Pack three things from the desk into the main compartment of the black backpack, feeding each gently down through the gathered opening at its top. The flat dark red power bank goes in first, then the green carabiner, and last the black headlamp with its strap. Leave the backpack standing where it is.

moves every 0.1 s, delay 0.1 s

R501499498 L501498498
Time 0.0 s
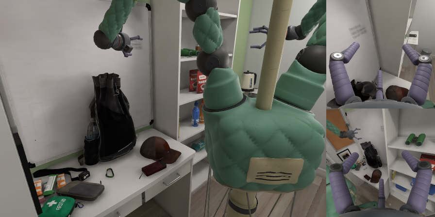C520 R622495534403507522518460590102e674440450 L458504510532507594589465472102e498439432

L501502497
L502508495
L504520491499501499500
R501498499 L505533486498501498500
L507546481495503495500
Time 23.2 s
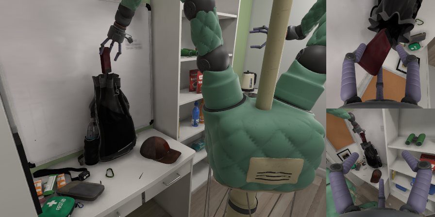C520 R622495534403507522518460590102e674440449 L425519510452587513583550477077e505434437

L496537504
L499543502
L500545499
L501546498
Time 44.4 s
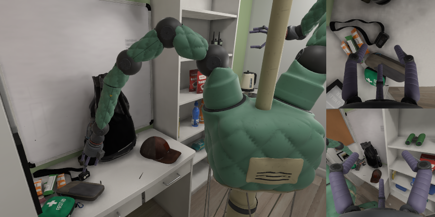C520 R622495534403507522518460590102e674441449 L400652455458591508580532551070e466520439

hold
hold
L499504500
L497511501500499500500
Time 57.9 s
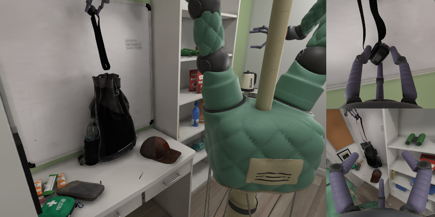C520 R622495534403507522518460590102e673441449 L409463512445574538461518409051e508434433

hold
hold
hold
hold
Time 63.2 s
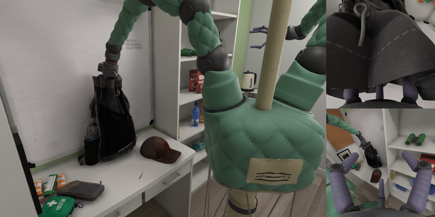C520 R622495534403507522518460590102e673441449 L417564514470593521465510407065e488457452

hold
hold
hold
hold
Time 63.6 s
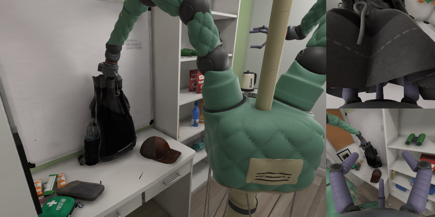C520 R622495534403507522518460590102e673441449 L417564514470593521465510407066e488457452

hold
hold
hold
hold
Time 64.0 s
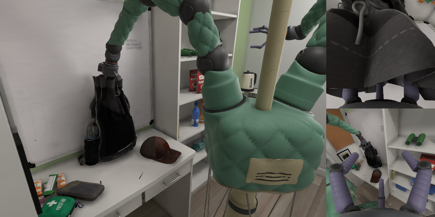C520 R622495534403507522518460590102e673441449 L417564514470593521465510407066e488457452

hold
hold
hold
hold
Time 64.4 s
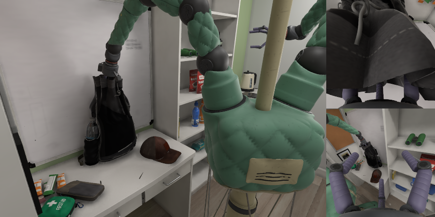C520 R622495534403507522518460590102e673441449 L417564514470593521465510407066e488457452

hold
hold
hold
L502491498
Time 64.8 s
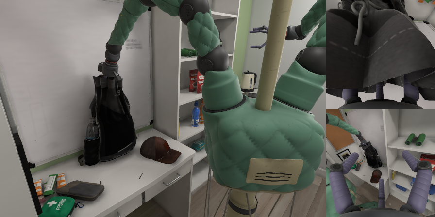C520 R622495534403507522518460590102e673441449 L417564514470593521465510407066e488457452

L503483498
L505469497
L506456495
L507445494
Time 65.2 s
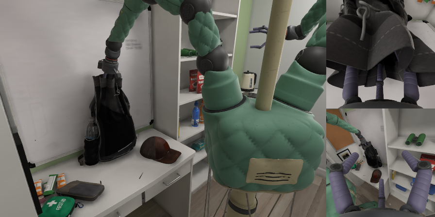C520 R622495534403507522517460590102e673441449 L418559514470593521465510407066e489455450

L509439494
L513438491
L520441487500500500529
L531450478
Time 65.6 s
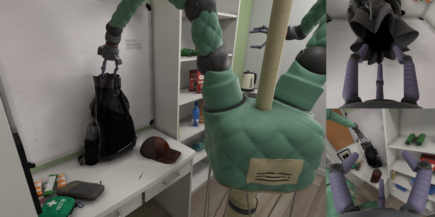C520 R622495534403507522518460590102e673441449 L421541512469593521465510407066e496447445

L543460470
L553471463
L558479459
L557486461
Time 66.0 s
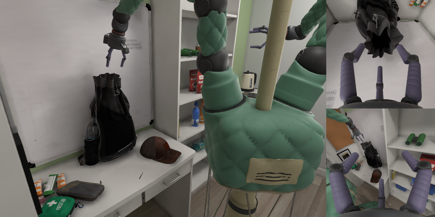C520 R622495534403507522517460590102e673441449 L434528503469593522465510407089e508438434

L552489464
L540492472
L529495480
L516497488
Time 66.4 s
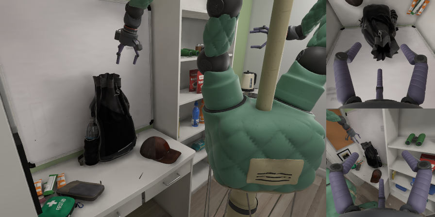C520 R622495534403507522517460590102e673441449 L450524492469592522465510407095e522434421

hold
L502499497
hold
hold
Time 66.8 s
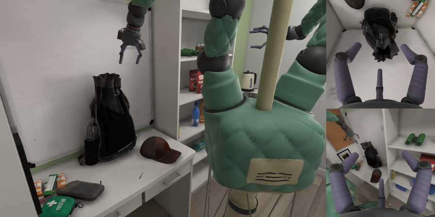C520 R622495534403507522518460590102e673441449 L453524490469593521465510407095e525433417

hold
hold
hold
hold
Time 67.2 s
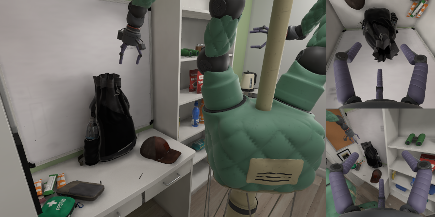C520 R622495534403507522518460590102e673441449 L453524490469593521465510407095e525433417

L500499498
hold
hold
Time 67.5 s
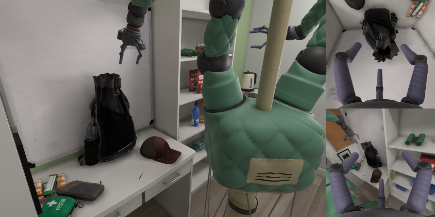C520 R622495534403507522518460590102e673441449 L453524490469593521465510407095e525433417

hold
hold
hold
hold
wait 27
done
